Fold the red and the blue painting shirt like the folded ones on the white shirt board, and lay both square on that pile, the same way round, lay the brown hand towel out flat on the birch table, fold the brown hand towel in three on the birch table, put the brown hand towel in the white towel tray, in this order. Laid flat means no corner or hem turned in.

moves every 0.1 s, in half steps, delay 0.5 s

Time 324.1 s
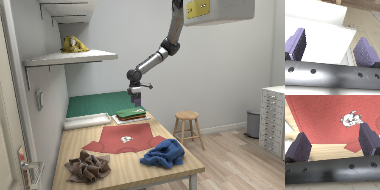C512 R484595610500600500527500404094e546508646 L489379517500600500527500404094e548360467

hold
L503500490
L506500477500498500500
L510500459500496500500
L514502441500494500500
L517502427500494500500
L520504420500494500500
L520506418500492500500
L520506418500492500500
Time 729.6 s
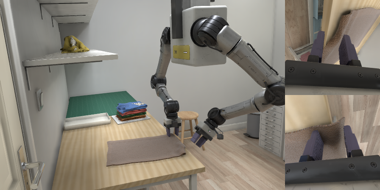C512 R539643593499600499596501526042e524571669 L563634537431570480433428482031e644559497

hold
L502500500
R506508503
hold
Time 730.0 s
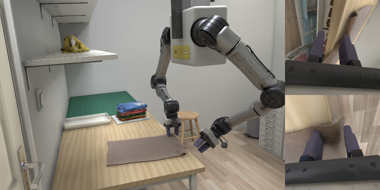C512 R539643593499600499596501526042e524571669 L565642538420556477446417485031e640563499

hold
L502500502
L504500502
hold
hold
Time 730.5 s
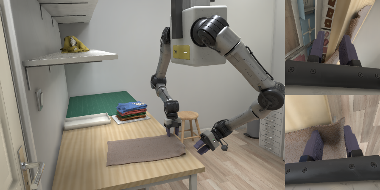C512 R539643593499600499596501526042e524571669 L565644537418553477449415486031e638564499

hold
L501500508500500502500
L500500518500500504500
L497502530497500508500
L497502536497500510504
L494502544497500510500
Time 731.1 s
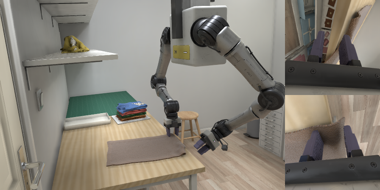C512 R539643593499600499596501526042e524571669 L565644538418553477449415486031e638564499

L492504545497500512506
L489504547497500512500
L487504547497500512500
L487504549497500512500
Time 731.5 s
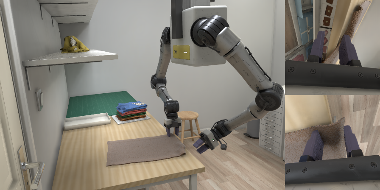C512 R539643593499600499596501526042e524571669 L565644542416549477452413487031e637565502

L485504549497500510500
L483504551497500508500
L477506550499500508500
L476506536499500506500
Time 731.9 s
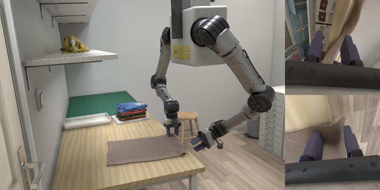C512 R539643593499600499596501526042e524571669 L562644552412541476460409489037e632569510

L476504518498500504500
L472502501
L464504495
L467502493
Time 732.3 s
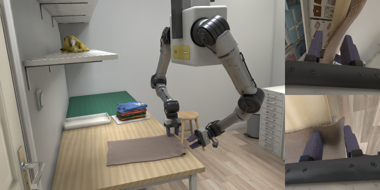C512 R539643593499600499596501526042e524571669 L559645564409534475468406491037e625573520

L477500494
L488500495
hold
hold
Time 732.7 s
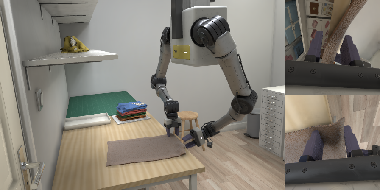C512 R539643593499600499596501526042e524571669 L552646567408531474470405492037e619575525

hold
L502494500500502500497
L502488500
L502486498500500500504
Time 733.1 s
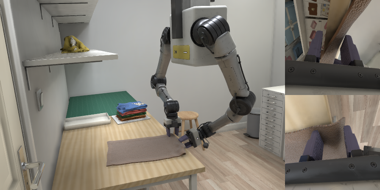C512 R539643593499600499596501526042e524571669 L547646566409531474470405492037e617577524

L500484498500500502490
L500484500
L500484500502500500495
L500484500
L500486498500500500495
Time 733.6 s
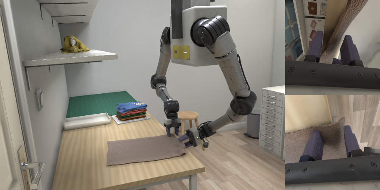C512 R539643593499600499596501526042e524571669 L547645566408531475470405492037e618576523

L498488500
L494488497500500500496
L490490497
L490494497
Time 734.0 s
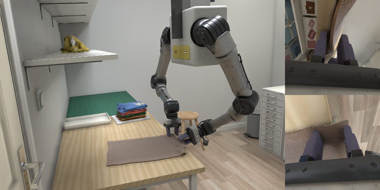C512 R539643593499600499596501526042e524571669 L547642566408531475470405491023e620575522

L494496497
hold
L502500500
hold
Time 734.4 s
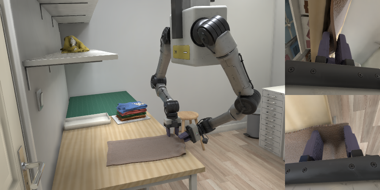C512 R539643593499600499596501526042e524571669 L546639565408531475470405491014e622575521

L502500500500500500497
L502500500500500500496
hold
hold
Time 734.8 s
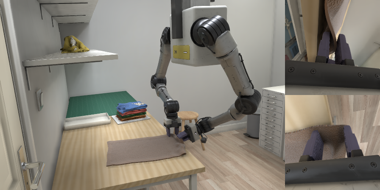C512 R539643593499600499596501526042e524571669 L544638565408531475470405491014e622575521

L502500500500500500497
hold
L502500500500500500497
hold
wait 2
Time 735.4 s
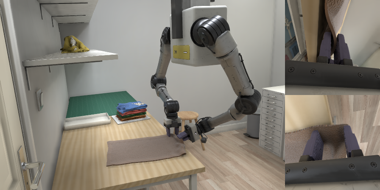C512 R539643593499600499596501526042e524571669 L544638565408531475471405491010e622575521

hold
L502500500500500500509
hold
hold
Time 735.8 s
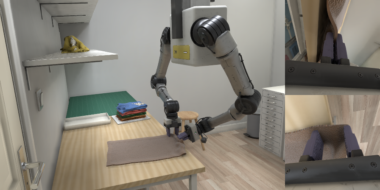C512 R539643593499600499596501526042e524571669 L544638565408531475471405491003e622575521

hold
hold
L500500500500500500509
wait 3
L499498494498500498510
L497494488498498498507
L498494482
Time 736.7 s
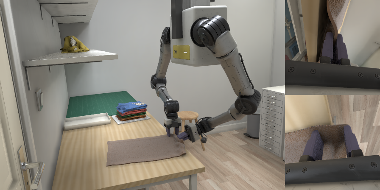C512 R539643593499600499596501526042e524571669 L544638565408531475471405491005e622575521

L500498480
L502500478
L502498478
L502498478
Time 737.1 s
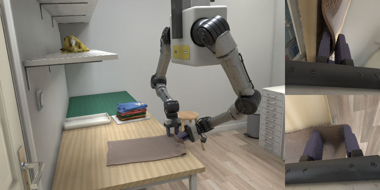C512 R539643593499600499596501526042e524571669 L544637564408531475470405492015e622575520

L500498480
L502500480
L502500480e509494491
L502498480
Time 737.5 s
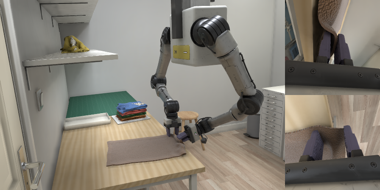C512 R539643593499600499596501526042e524571669 L543637560409531474470405492012e623574518

L502498480
L502500478
L504500480
hold
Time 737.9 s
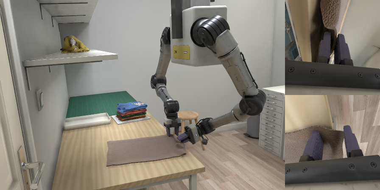C512 R539643593499600499596501526042e524571669 L543636555409531474470405492012e625574514

L502500496
hold
hold
L499498508500500500505
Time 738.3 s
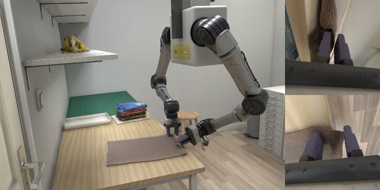C512 R539643593499600499596501526042e524571669 L544636551409531474470405492012e626573511

L496498516
L495500512
L492500503
L486502497
L480504496
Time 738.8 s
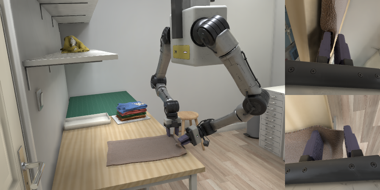C512 R539643593499600499596501526042e524571669 L544636550409531474470405492012e627573510

L488504497
hold
hold
hold
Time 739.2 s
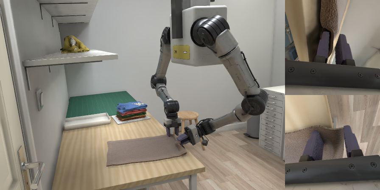C512 R539643593499600499596501526042e524571669 L542636552408531474470405492017e626573512

L500500500500502500483
hold
L502500498500500500500
hold
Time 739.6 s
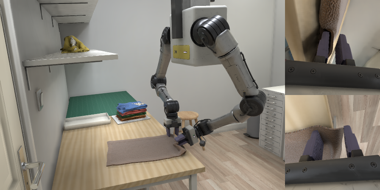C512 R539643593499600499596501526042e524571669 L539636551408531474470405492017e624574512

L502500500
hold
hold
hold
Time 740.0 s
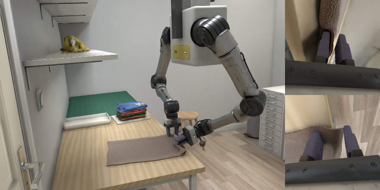C512 R539643593499600499596501526042e524571669 L539636551408531475470405492011e624574511

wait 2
L504494502
L506488505
L509484507
L513480509
L515474512
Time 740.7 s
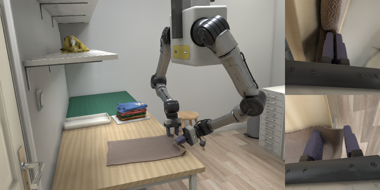C512 R539643593499600499596501526042e524571669 L539636551408531475470405492003e624574511

L513470513
L515470513
L515470512
L513474511
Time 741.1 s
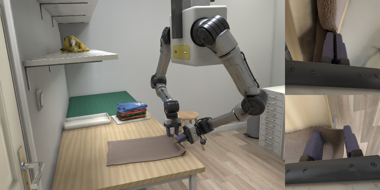C512 R539643593499600499596501526042e524571669 L541634552408531475470405492003e626573512

L511476509
L509482507
L508486505
hold
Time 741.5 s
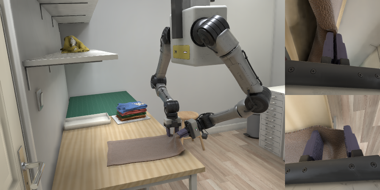C512 R539643593499600499596501526042e524571669 L543627555408531475470405492003e630571512

hold
L502500500
hold
hold
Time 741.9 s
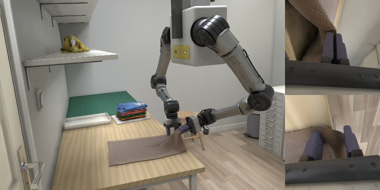C512 R539643593499600499596501526042e524571669 L545622557408531475470405492003e633569513

R504490500
R506480503
R504478502500500504503
R504478500497500512506
R512482501494500520500
R522486504493500525510
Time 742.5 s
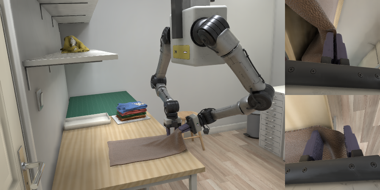C512 R539643593499600499596501527042e524571669 L546622557408531475470405492003e633568513

R533488507493500527500
R542490506491498529504
R544492506491498529500
R541492508493500529504
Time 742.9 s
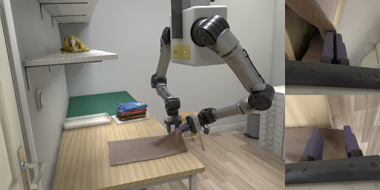C512 R539638593495600499596505527042e525570671 L546622557408531475470405492003e633568513

R536494505493500531500
R528496503491500529500
R518498500491500529500e525506492
R514498501491500529504e521508490
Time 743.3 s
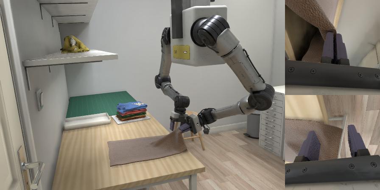C512 R546636594475597493593526526056e533571673 L546622557408531475470405492003e633568513

R510500499491500529500
R510502499491500529500
R510504499493500529500
R510506499493500529503
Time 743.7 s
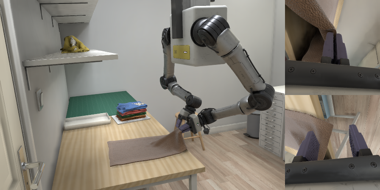C512 R554634596454588488585547524060e543571673 L546622557408531475470405492003e633568513

R508508499491500529500
R508508499491500529500
R506510499491500529500
R506512499491500527503
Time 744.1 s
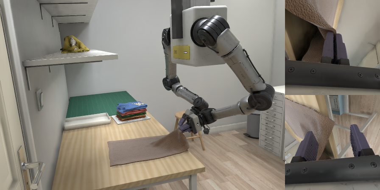C512 R557634596436574482572567520064e548573671 L546622557408531475470405492003e633568513

R504514498493500525500
R502514498494500523500
R500510498494500518500
R498508500497500512500
